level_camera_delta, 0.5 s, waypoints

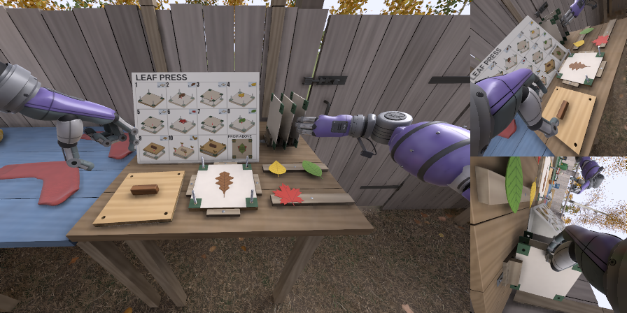R 244 237 517, -37 31 88, -93 -15 -34, 0, tips 19 56 116, 22 66 125, 4 67 126, -13 68 122. L -248 182 259, 0 100 0, -56 0 -83, 42, tips 15 -8 117, 15 -86 119, 6 -44 74, -10 -40 66. Base. Head 0 35. Camera 334, 0 57 82, 100 0 0

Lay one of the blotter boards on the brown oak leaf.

R501468452500501500500t505523481i498481493m500496499r500494498 L500500500500500500501t500500500i500500500m500500500r500500500 B500500500 E500500
